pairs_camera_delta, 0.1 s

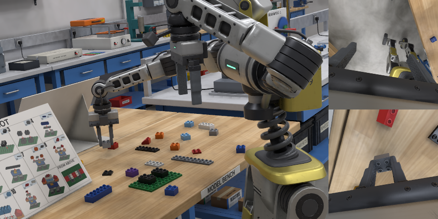R -222 125 2081, 8 97 23, 99 -11 12, 30. L 56 -35 1216, 8 97 23, -21 -21 96, 110. Base. Camera 628, -8 -97 -23

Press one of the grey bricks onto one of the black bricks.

R: position x=+17 y=-12 z=-43 rotation rx=-0.1 ry=-2.9 rz=-0.7 grip=-29 | L: position x=+0 y=+0 z=+0 | base forward=+0 left=+0 turn_left=+0.0
